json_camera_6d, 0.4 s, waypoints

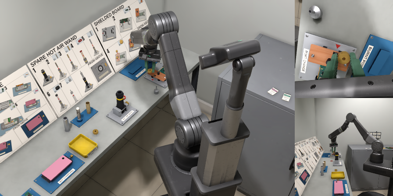R 15 -152 2065, 0 73 68, -97 -17 17, 25. Base. Camera 1385, 1 -72 -69
{"arm": {"position": [0.015, -0.152, 2.065], "rotation": [-0.241, 0.664, -0.708, -0.971, -0.165, 0.175], "gripper": 0.025}, "base": [0.000, 0.000, 0.000]}

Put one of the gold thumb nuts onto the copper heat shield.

{"arm": {"position": [0.025, -0.169, 2.101], "rotation": [0.122, 0.682, -0.721, -0.992, 0.077, -0.095], "gripper": 0.015}, "base": [0.001, 0.000, 0.000]}
